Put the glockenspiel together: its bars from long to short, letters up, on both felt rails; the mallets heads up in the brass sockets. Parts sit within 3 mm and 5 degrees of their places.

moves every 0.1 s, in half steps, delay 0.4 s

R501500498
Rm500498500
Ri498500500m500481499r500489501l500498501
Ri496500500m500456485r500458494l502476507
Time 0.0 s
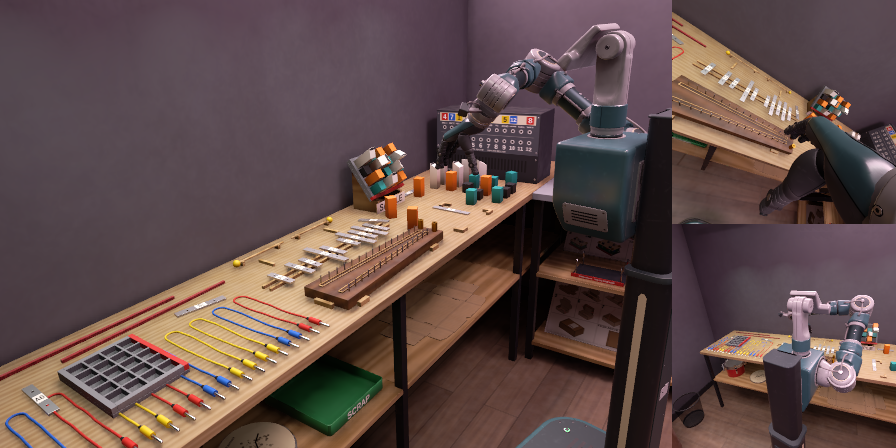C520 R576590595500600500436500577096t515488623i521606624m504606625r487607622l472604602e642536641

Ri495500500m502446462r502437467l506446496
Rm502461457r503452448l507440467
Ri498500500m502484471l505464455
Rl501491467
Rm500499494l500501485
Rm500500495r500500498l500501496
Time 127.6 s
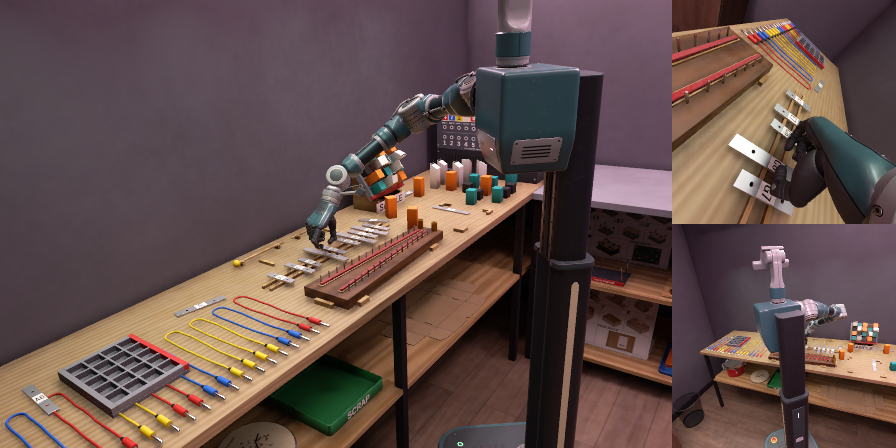C520 R483659636500600500438500422014t518527606i518567607m506544574r490540566l479539560e562565671

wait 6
R502502501
R501508503
R501516503
R501522503
R504524501
R502518501
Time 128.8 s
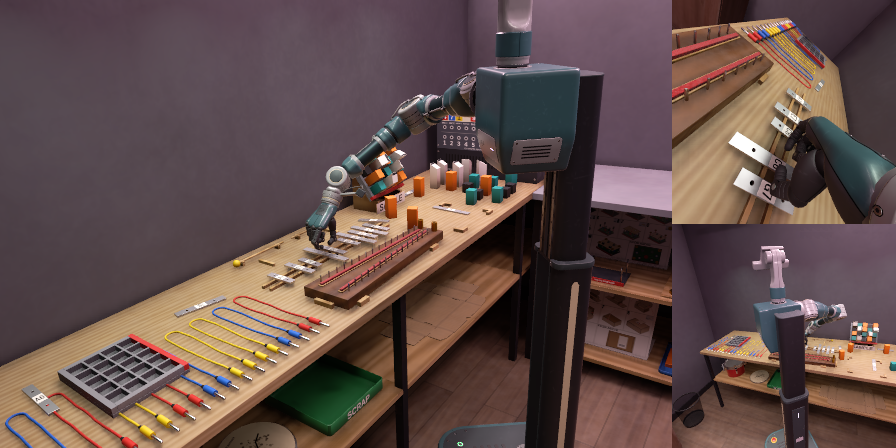C520 R483660637500600500438500422014t518527606i518567607m506544574r490540566l479539560e562565671

R503510499
R501506496
hold
hold
Rt499500500
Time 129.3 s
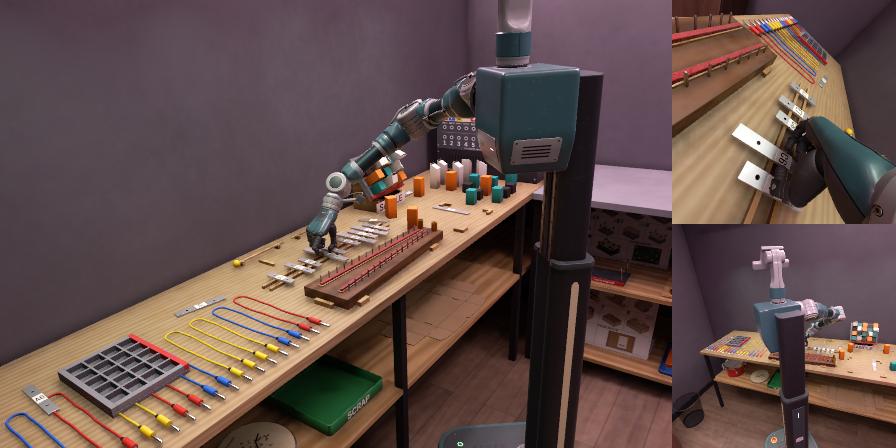C520 R483665638500600500438500422014t518527606i518567607m506544574r490540566l479539560e561569669

R503498499
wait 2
Rt500502501i500498501
R501498496t500505501i500496501
Ri500495500
Ri501495500
Rt500498499i500499499
Rt501501498i501497498m500500499r500500499l500500499
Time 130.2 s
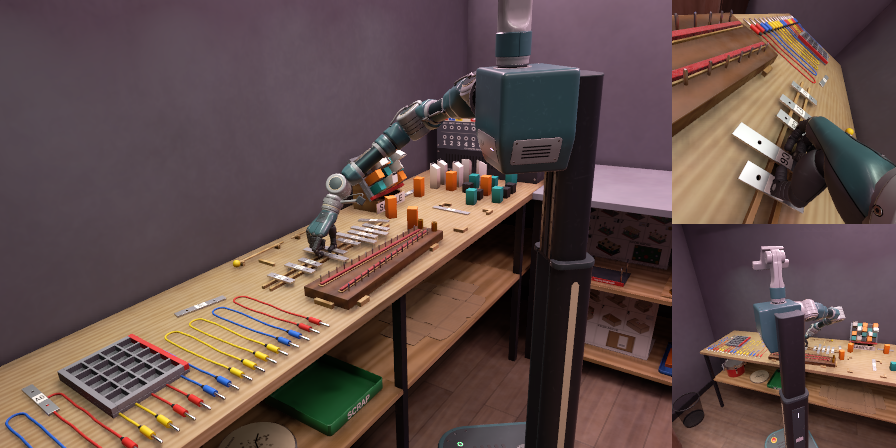C520 R483665638500600500438500422012t517528607i518566608m506544574r490540566l479539560e561569669

Rt501505497i501495497m500500497r500500497l500500497
R501490498t501506497i501494497
R503480497m500500497r500500497l501500497
R501466490t500507497i501492497m500500497r500500497
R500454477m500500497r500500497l501501498
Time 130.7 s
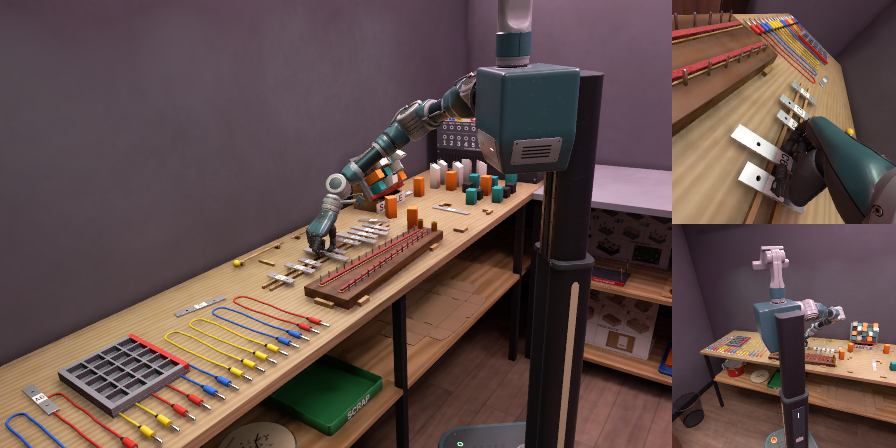C520 R483665637500600500438500422009t517530606i518562608m506544574r490540566l479539559e561569669

R498446453m500500497r500500497l500500498e495470507
R496442428e486468503
R494444411m500500497r500501497l500500498e477470498
R495446402e473480492
R494454404m500500497l500501498e469488487
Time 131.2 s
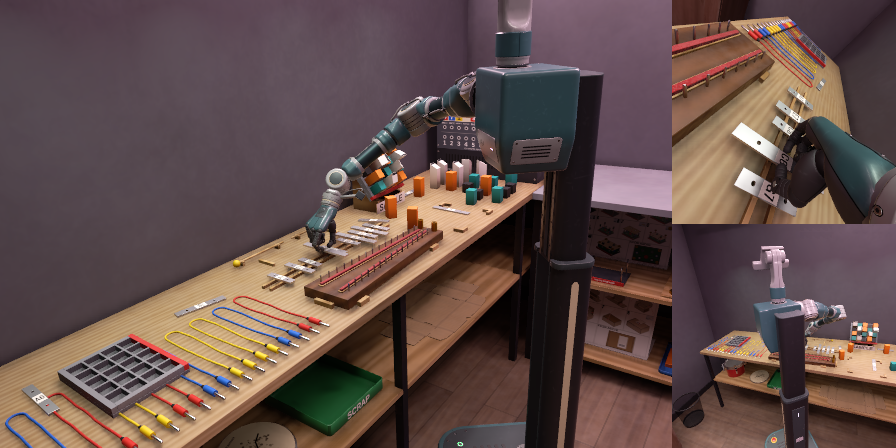C520 R483658635500600500438500422009t518530607i518562608m506544568r490540561l479540555e561564671

R495462413m500501498r499501499e469492485
R498476429e471494485
R499484442
R501496462m500501499r500501499l500501499
R500502477
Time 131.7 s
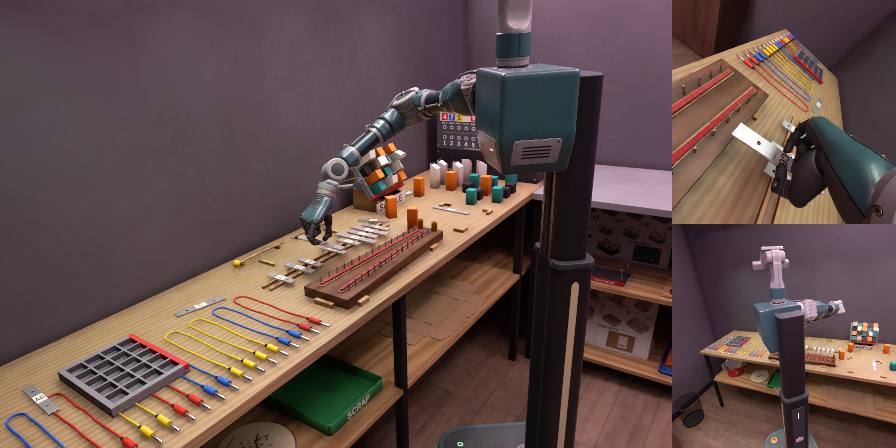C520 R481645612500600500438500422009t518530607i518562608m506544564r490541557l479540552e554558669

R501504490
hold
R503500499
hold
hold
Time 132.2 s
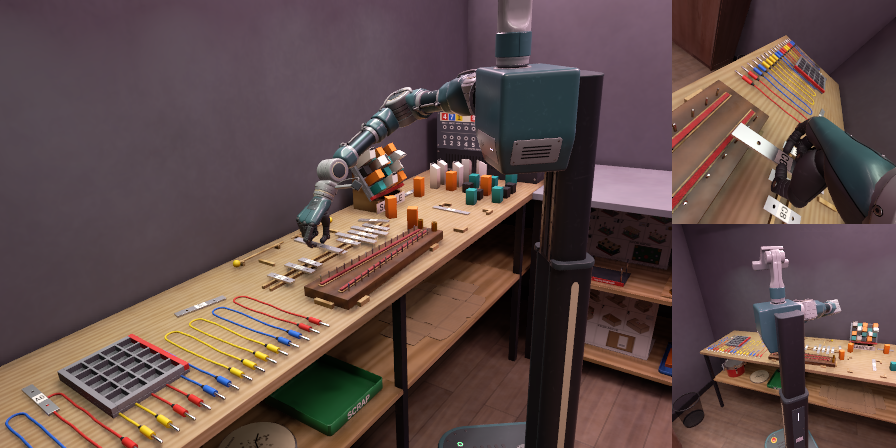C520 R480643601500600500438500422009t518530607i518562608m506545563r490542556l478542551e550558666

hold
B498502500
B494507498
B490511497
B492508498
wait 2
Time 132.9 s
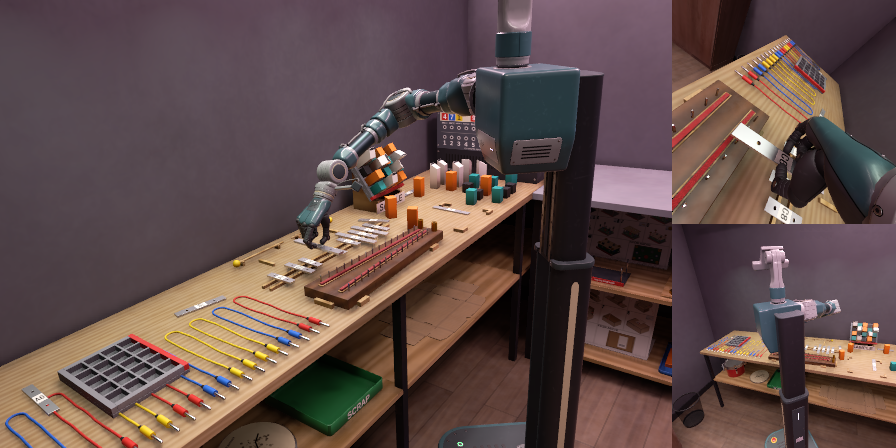C520 R480644601500600500438500422009t518530607i518562608m506546563r490542556l478542551e551558665

hold
hold
hold
hold
hold
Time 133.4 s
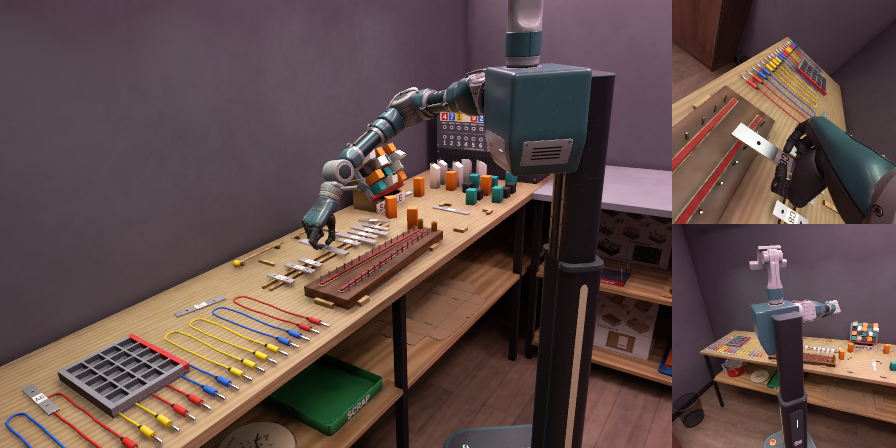C520 R483644599500600500437500422009t518530607i518562608m506546563r490542556l478542551e554559664

hold
R503494492
R506488483
R511486464
R517490447
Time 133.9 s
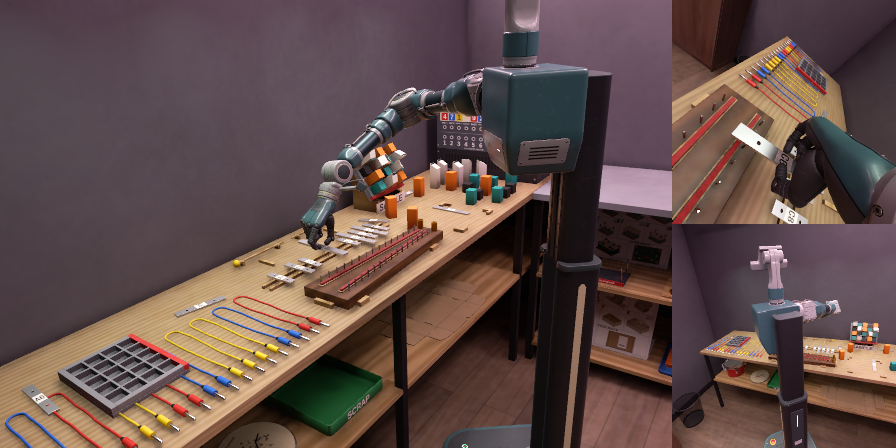C520 R483644599500600500437500422009t518530607i518562608m506546563r490542556l478542551e554558664

R521496425
R526504410t499507496r500501500
R528512404498498499500
R525516411
R521520429
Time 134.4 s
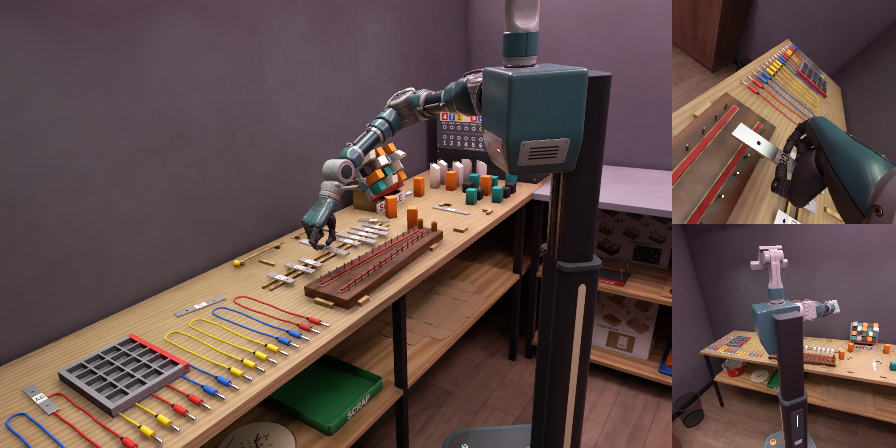C520 R485642591500600500437500422009t518530607i518562608m506546563r490542556l478542551e551559662

R517522447e478522473
R511518470
R505514487500500500500
R504510495
hold
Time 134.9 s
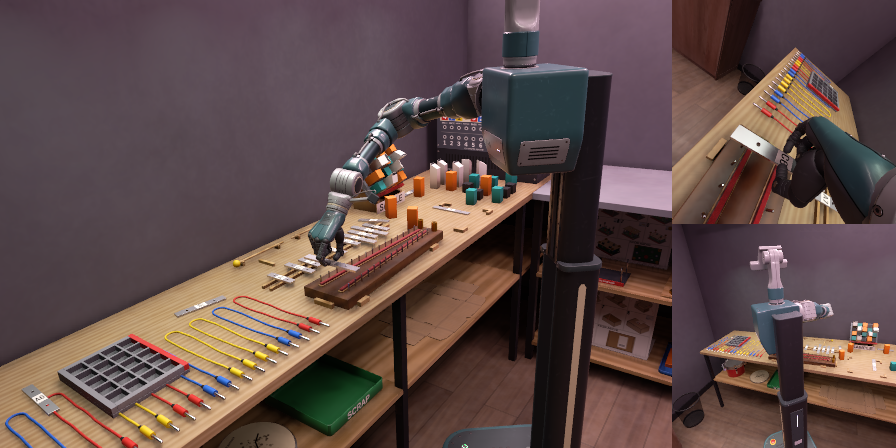C520 R490646570501600499438500422009t517530607i518562608m506546563r490543556l478542551e543567654

hold
hold
hold
R503500499
hold
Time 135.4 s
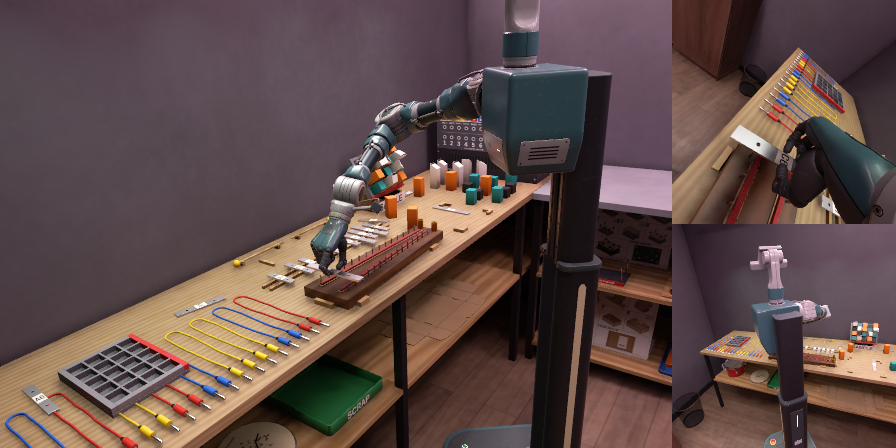C520 R491649567501600499438500422009t517530607i518562608m506546563r490543556l478542551e543568652

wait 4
R503500499
hold
hold
hold
R502502501
R501508504499502497500
R500514506
R500518506497502497500
R501522503499500497500
R502522501
R503518499
R503516499500500500500
